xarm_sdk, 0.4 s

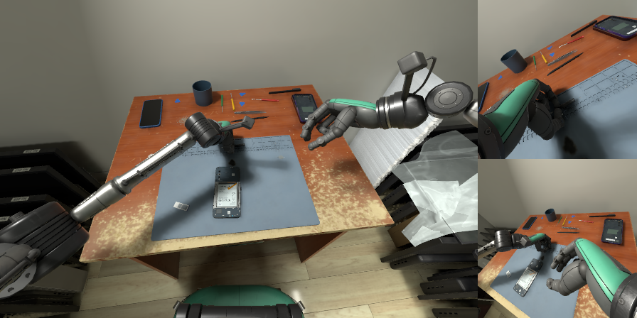R 457 -152 935, -27 73 -63, 96 22 -16, 19, tips 15 16 124, 21 49 123, 4 50 122, -9 33 67, -19 34 62. L 575 24 760, 2 -26 -97, -100 -5 -1, 0, tips 18 -36 106, 20 -53 108, 6 -44 65, -10 -40 58, -21 -39 53. Base. Head 0 44. Camera 148 0 1258, 60 0 -80, 0 -100 0
right.set_servo_cartesian([457.3, -151.7, 935.2, -165.9, -49.4, 92.0])
right.set_gripper_position(166)
right.move_thumb(15.0, 16.0, 124.5)
right.move_index(21.1, 49.2, 122.7)
right.move_middle(4.3, 50.5, 121.9)
right.move_ring(-8.7, 32.8, 67.0)
right.move_little(-19.5, 33.7, 62.3)
left.set_servo_cartesian([574.6, 23.7, 759.8, -179.7, -14.9, -87.0])
left.set_gripper_position(0)
left.move_thumb(17.8, -35.8, 105.9)
left.move_index(19.6, -52.5, 107.9)
left.move_middle(6.5, -43.6, 65.1)
left.move_ring(-9.6, -40.2, 58.2)
left.move_little(-21.2, -39.5, 52.7)
base.move(0.0, 0.0, 0.0)
head.move(0.1, 43.9)

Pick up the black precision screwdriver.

right.set_gripper_position(163)
right.move_thumb(15.0, 15.4, 124.4)
right.move_index(21.1, 49.1, 122.7)
right.move_middle(4.4, 49.8, 121.4)
right.move_ring(-8.8, 32.0, 67.8)
right.move_little(-19.0, 33.4, 62.5)
left.set_servo_cartesian([574.7, 23.5, 776.7, -179.6, -15.0, -87.0])
left.set_gripper_position(2)
left.move_thumb(17.8, -37.8, 104.9)
left.move_index(19.4, -50.6, 107.0)
left.move_middle(6.5, -44.3, 66.9)
left.move_ring(-10.6, -41.8, 58.7)
left.move_little(-21.4, -41.0, 53.1)
base.move(0.0, 0.1, 0.0)
head.move(0.2, 43.9)
